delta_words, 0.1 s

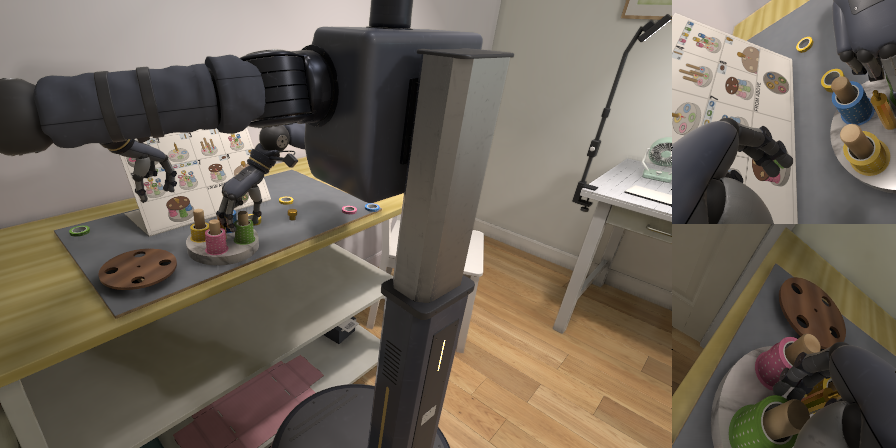R -210 468 914, 0 100 0, -78 0 -63, 49, tips 15 15 125, 24 79 126, 6 79 125, -10 42 58, -22 41 52. L -408 388 901, 0 100 0, -43 0 -90, 58, tips 15 -10 124, 24 -84 125, 7 -84 125, -10 -40 66, -21 -39 59. Base. Camera 550, 2 45 89, 100 -4 0

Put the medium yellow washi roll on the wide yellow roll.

R right 0 open 5t500498500i500503500m500502500r500500502l501498503 L right 0 open 1t500500500i500500500m500500500r500500500l500500500 B500500500
